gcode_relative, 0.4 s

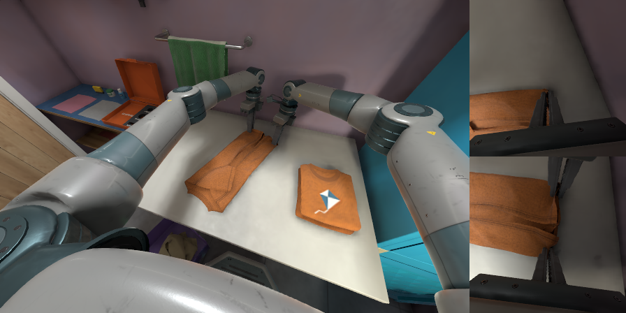R 717 4 14, -10 8 -99, 93 -35 -12, 5. L 769 144 15, -13 -4 -99, 93 -35 -11, 6. Base. Head 18 50. Camera 130 24 566, 61 20 -77, 31 -95 0

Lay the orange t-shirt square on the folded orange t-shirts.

T1 G91 G1 X-2.7 Y1.1 Z-0.2 A0.0 B0.2 C0.0 S0.2
T2 G91 G1 X-2.6 Y1.1 Z0.0 A0.0 B0.0 C0.0 S7.0
